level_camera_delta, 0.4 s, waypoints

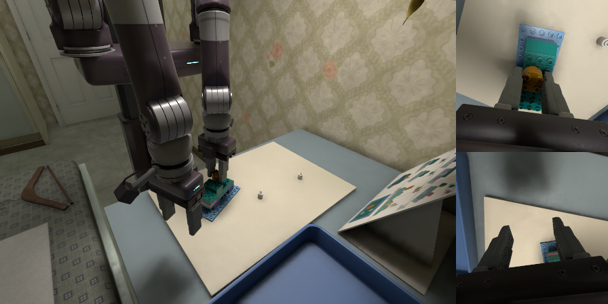R -91 359 313, 0 100 0, -85 0 53, 60. L -26 396 513, -1 100 -1, 85 0 -53, 30. Base. Camera 1269, 1 53 85, 100 -1 0

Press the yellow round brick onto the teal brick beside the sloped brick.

R500500500 L499514499500500500470 B500500500
